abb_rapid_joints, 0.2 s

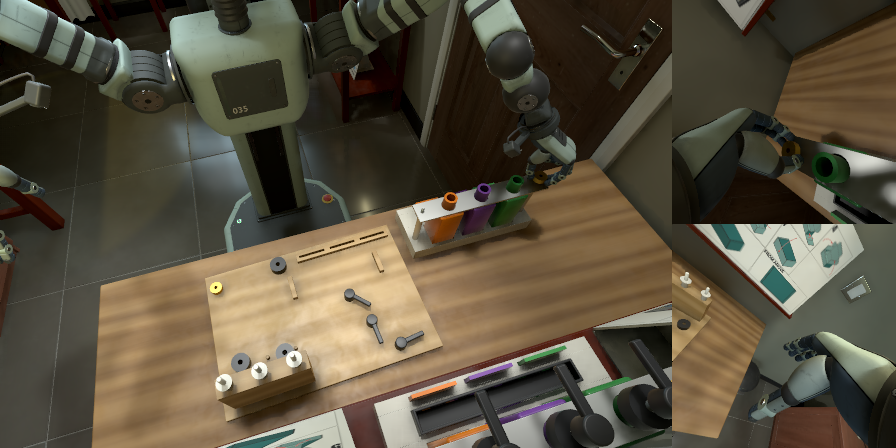R joints 170 36 40 89 77 -27 -37, 479 -332 1135, 0 1 -100, 96 -29 0, 81, tips 13 -10 103, 18 89 104, 3 90 105, -11 90 102. L joints 155 47 16 92 66 -2 -8, 495 504 935, -1 0 -100, -56 -83 1, 20, tips 13 -22 104, 20 -54 105, 5 -56 105, -8 -34 55. Torso joints 597. Base. Camera 852 -3 1536, -52 12 -84, 28 96 -3
T_ROB_R: MoveAbsJ [169.7,36.3,39.8,88.5,77.4,-26.9,-37.0], vmax, fine, tool0;
T_ROB_R: g_MoveTo 80.6;
T_ROB_R: Set_thumb [12.5,-10.3,103.3];
T_ROB_R: Set_index [17.7,89.0,104.3];
T_ROB_R: Set_middle [3.3,89.6,105.3];
T_ROB_R: Set_ring [-10.5,89.9,102.2];
T_ROB_L: MoveAbsJ [155.0,46.9,16.3,91.7,66.4,-1.6,-8.4], vmax, fine, tool0;
T_ROB_L: g_MoveTo 20.4;
T_ROB_L: Set_thumb [12.8,-22.2,104.4];
T_ROB_L: Set_index [19.7,-54.3,105.4];
T_ROB_L: Set_middle [4.9,-56.1,105.5];
T_ROB_L: Set_ring [-8.1,-33.8,55.0];
Set_torso [597.2];
Set_base [0.0,0.0,0.0];

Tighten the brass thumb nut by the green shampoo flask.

T_ROB_R: MoveAbsJ [169.8,36.3,39.7,88.5,77.4,-26.9,-37.1], vmax, fine, tool0;
T_ROB_L: MoveAbsJ [165.6,56.7,10.3,93.7,54.6,-5.0,-40.0], vmax, fine, tool0;
T_ROB_L: g_MoveTo 5.1;
T_ROB_L: Set_thumb [12.8,-29.2,102.4];
T_ROB_L: Set_index [19.8,-52.3,104.4];
T_ROB_L: Set_middle [4.9,-52.1,103.5];
T_ROB_L: Set_ring [-8.1,-33.8,53.0];
